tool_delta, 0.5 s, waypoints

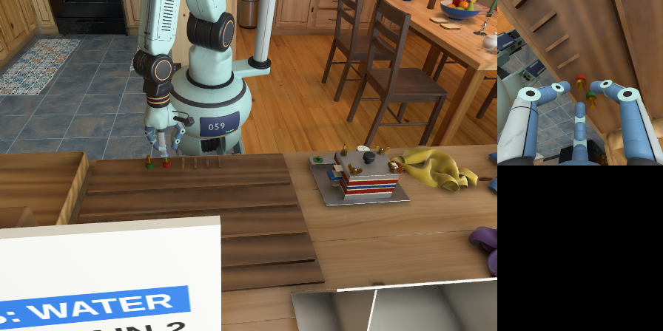R -214 607 809, 1 100 0, -80 1 -60, 36, tips 0 -26 146, 22 13 146, -22 13 146. Base. Camera 681, 3 63 77, 100 -5 0

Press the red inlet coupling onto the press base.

R499502504499500500501t500500500i500500500m500500500 B500500500
